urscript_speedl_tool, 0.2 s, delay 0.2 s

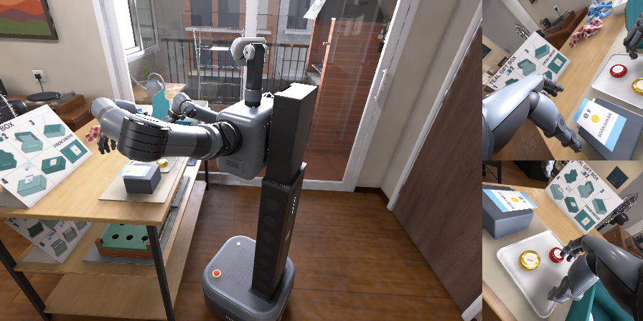R -358 575 1097, 1 100 -1, -98 0 -22, 72, tips 17 2 124, 28 91 124, 6 91 124, -17 91 121. L -456 495 845, 0 100 0, 87 0 -49, 96, tips 17 13 122, 29 -106 123, 6 -107 125, -18 -107 121. Base. Camera 679, 2 52 85, 100 -4 0

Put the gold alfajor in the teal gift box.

speedl(in_tool([0.115, 0.037, 0.072, 0.00, 0.00, 0.00]), a=5) # right
rq_move(62) # right
set_thumb([0.000, 0.000, 0.000]) # right
set_index([0.000, 0.000, 0.000]) # right
set_middle([0.000, 0.000, 0.000]) # right
set_ring([0.000, 0.000, 0.000]) # right
speedl(in_tool([0.000, 0.000, 0.000, 0.00, 0.00, 0.00]), a=5) # left
rq_move(0) # left
set_thumb([0.000, 0.000, 0.000]) # left
set_index([0.000, 0.000, 0.000]) # left
set_middle([0.000, 0.000, 0.000]) # left
set_ring([0.000, 0.000, 0.000]) # left
set_base([0.000, 0.000, 0.00])
